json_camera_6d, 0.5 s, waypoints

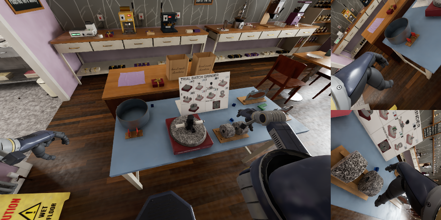R 508 75 705, 41 56 72, -21 -72 67, 96, tips 15 -12 123, 24 103 125, 6 107 125, -10 40 66, -21 40 59. L -450 166 465, 0 68 73, -14 72 -68, 49, tips 15 -15 125, 24 -79 125, 6 -79 125, -10 -40 66, -21 -39 60. Base. Camera 691, 0 -68 -73
{"right": {"position": [0.508, 0.075, 0.705], "rotation": [-0.889, 0.422, 0.178, -0.206, -0.715, 0.668], "gripper": 0.096, "thumb": [0.015, -0.012, 0.123], "index": [0.024, 0.103, 0.125], "middle": [0.006, 0.107, 0.125], "ring": [-0.010, 0.040, 0.066], "little": [-0.021, 0.040, 0.059]}, "left": {"position": [-0.450, 0.166, 0.465], "rotation": [0.991, 0.098, -0.095, -0.137, 0.722, -0.678], "gripper": 0.049, "thumb": [0.015, -0.015, 0.125], "index": [0.024, -0.079, 0.125], "middle": [0.006, -0.079, 0.125], "ring": [-0.010, -0.040, 0.066], "little": [-0.021, -0.039, 0.060]}, "base": [0.000, 0.000, 0.000]}

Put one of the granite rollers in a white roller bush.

{"right": {"position": [0.509, 0.118, 0.751], "rotation": [-0.889, 0.423, 0.178, -0.206, -0.715, 0.668], "gripper": 0.096, "thumb": [0.015, -0.012, 0.123], "index": [0.024, 0.105, 0.125], "middle": [0.006, 0.107, 0.125], "ring": [-0.010, 0.040, 0.066], "little": [-0.021, 0.040, 0.060]}, "left": {"position": [-0.450, 0.166, 0.465], "rotation": [0.991, 0.097, -0.096, -0.137, 0.723, -0.677], "gripper": 0.050, "thumb": [0.015, -0.014, 0.125], "index": [0.024, -0.079, 0.125], "middle": [0.006, -0.079, 0.126], "ring": [-0.010, -0.040, 0.065], "little": [-0.021, -0.039, 0.060]}, "base": [0.000, 0.000, 0.000]}
